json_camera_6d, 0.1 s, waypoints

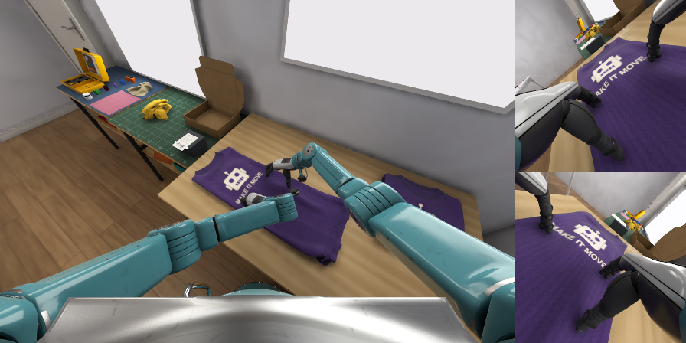R 94 36 773, -7 68 73, -84 -43 32, 94, tips 15 -8 124, 21 101 125, 4 101 126. L 3 148 685, 5 53 84, 84 43 -32, 94, tips 15 8 124, 21 -102 126, 4 -101 125. Base. Head 0 52. Camera 656, 0 -62 -79
{"right": {"position": [0.094, 0.036, 0.773], "rotation": [-0.535, 0.597, -0.598, -0.842, -0.433, 0.322], "gripper": 0.094, "thumb": [0.015, -0.008, 0.124], "index": [0.021, 0.101, 0.125], "middle": [0.004, 0.101, 0.126]}, "left": {"position": [0.003, 0.148, 0.685], "rotation": [0.537, -0.725, 0.430, 0.842, 0.434, -0.321], "gripper": 0.094, "thumb": [0.015, 0.008, 0.124], "index": [0.021, -0.102, 0.126], "middle": [0.004, -0.101, 0.125]}, "base": [0.000, 0.000, 0.000], "head": [0.000, 0.908]}

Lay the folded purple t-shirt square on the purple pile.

{"right": {"position": [0.094, 0.036, 0.773], "rotation": [-0.549, 0.591, -0.591, -0.834, -0.440, 0.333], "gripper": 0.093, "thumb": [0.016, -0.007, 0.124], "index": [0.022, 0.100, 0.125], "middle": [0.004, 0.101, 0.125]}, "left": {"position": [0.002, 0.148, 0.685], "rotation": [0.538, -0.725, 0.431, 0.842, 0.433, -0.323], "gripper": 0.094, "thumb": [0.015, 0.007, 0.124], "index": [0.021, -0.101, 0.126], "middle": [0.004, -0.100, 0.125]}, "base": [0.000, 0.000, 0.000], "head": [0.004, 0.910]}
